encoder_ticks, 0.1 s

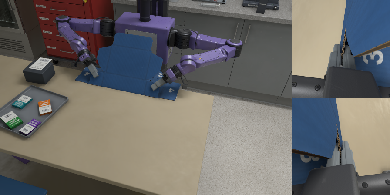R joints 107 86 77 137 -71 -39 -50, 455 -148 890, 50 69 -52, 72 0 69, 6. L joints 94 91 90 135 -60 -41 -63, 457 181 888, 49 -70 -52, -72 0 -69, 6. Torso joints 564. Base. Camera 1483 463 1716, -73 -23 -64, -30 95 0
3264,3026,2922,3606,1237,1609,1477,6,3114,3084,3068,3581,1360,1581,1336,6,564,0,0,2048

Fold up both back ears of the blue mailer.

3291,2915,2955,3461,1506,1407,1551,0,3158,2965,3091,3440,1547,1344,1504,0,559,0,0,2048
